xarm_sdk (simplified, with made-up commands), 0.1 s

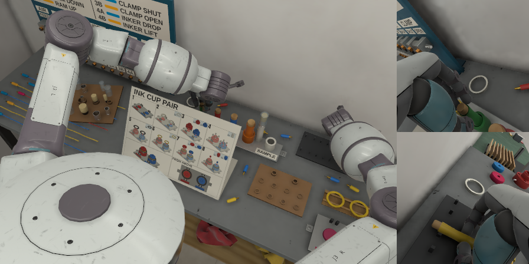R 909 -340 9, 8 0 -100, 14 -99 1, 2, tips 24 41 133, 27 73 135, 9 54 87. L 762 242 114, 2 2 -100, -44 -90 -3, 22, tips 21 -37 153, 34 -79 155, 9 -79 154. Base. Camera 40 -209 1059, 51 33 -80, 55 -84 1
right.set_servo_cartesian([909.1, -340.5, 8.9, 179.6, -4.4, 7.8])
right.set_gripper_position(17)
right.move_thumb(24.3, 40.7, 132.9)
right.move_index(27.1, 72.9, 134.9)
right.move_middle(8.5, 54.2, 86.8)
left.set_servo_cartesian([762.0, 242.2, 114.4, -178.5, -0.7, -26.4])
left.set_gripper_position(156)
left.move_thumb(21.4, -36.7, 153.3)
left.move_index(34.1, -78.6, 154.6)
left.move_middle(9.0, -79.2, 154.3)
base.move(0.0, 0.0, 0.0)

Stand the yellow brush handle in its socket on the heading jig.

right.set_servo_cartesian([909.1, -340.5, 23.9, 179.6, -4.4, 7.8])
right.set_gripper_position(0)
right.move_thumb(25.2, 45.9, 131.0)
right.move_index(27.8, 68.4, 133.0)
right.move_middle(8.5, 54.2, 82.8)
left.set_servo_cartesian([761.5, 241.3, 147.4, -178.5, -0.8, -26.4])
left.set_gripper_position(160)
left.move_thumb(21.6, -36.5, 153.5)
left.move_index(34.1, -79.7, 154.6)
left.move_middle(8.9, -78.7, 154.2)
